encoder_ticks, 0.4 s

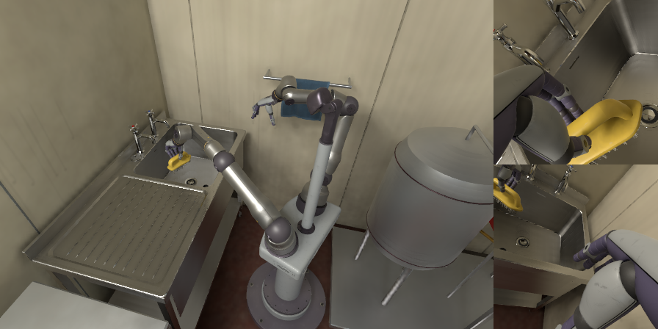R joints -36 -7 106 -40 64 43, 395 -212 1185, 0 0 -100, 100 0 0, 106, tips 16 -12 136, 28 115 137, 6 116 138, -18 116 134. L joints -17 59 42 -30 50 18, 750 117 970, 0 0 -100, -99 10 0, 20, tips 17 -32 136, 24 -69 138, 6 -68 137, -13 -67 134. Camera -304 881 1953, 46 -62 -64, -80 -60 1
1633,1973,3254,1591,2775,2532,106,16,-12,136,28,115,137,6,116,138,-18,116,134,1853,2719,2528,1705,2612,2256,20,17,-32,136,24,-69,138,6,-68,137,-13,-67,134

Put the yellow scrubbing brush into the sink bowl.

1634,1974,3254,1592,2775,2531,106,16,-12,136,28,115,137,6,116,138,-18,116,134,1883,2822,2514,1674,2518,2288,5,17,-59,126,23,-52,132,5,-61,134,-13,-62,132
